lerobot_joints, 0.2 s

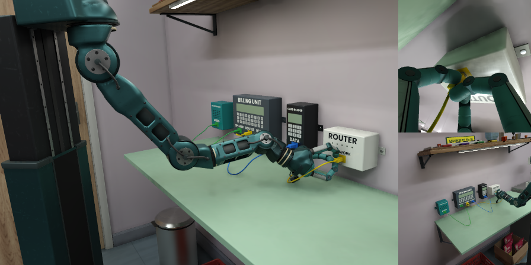R joints -27 30 67 -35 -52 8, 725 244 95, 96 28 0, -14 47 87, 11, tips 0 -14 136, -11 -6 118, -13 8 136. Torso joints 661. Base. Camera 506 -772 420, -21 95 -22, 98 20 -6
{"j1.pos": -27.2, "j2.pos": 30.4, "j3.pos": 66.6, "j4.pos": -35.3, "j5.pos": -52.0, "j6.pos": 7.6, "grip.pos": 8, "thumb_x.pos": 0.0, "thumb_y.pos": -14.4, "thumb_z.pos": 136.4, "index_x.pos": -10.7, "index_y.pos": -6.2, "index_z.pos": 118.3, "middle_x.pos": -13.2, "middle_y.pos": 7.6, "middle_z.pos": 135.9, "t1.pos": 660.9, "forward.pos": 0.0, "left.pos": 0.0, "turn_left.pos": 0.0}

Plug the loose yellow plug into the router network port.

{"j1.pos": -27.5, "j2.pos": 32.8, "j3.pos": 62.4, "j4.pos": -36.2, "j5.pos": -50.4, "j6.pos": 9.0, "grip.pos": 0, "thumb_x.pos": 0.0, "thumb_y.pos": 5.5, "thumb_z.pos": 118.3, "index_x.pos": -8.0, "index_y.pos": -4.3, "index_z.pos": 124.6, "middle_x.pos": 10.7, "middle_y.pos": -9.3, "middle_z.pos": 110.8, "t1.pos": 660.9, "forward.pos": 0.0, "left.pos": 0.0, "turn_left.pos": 0.0}
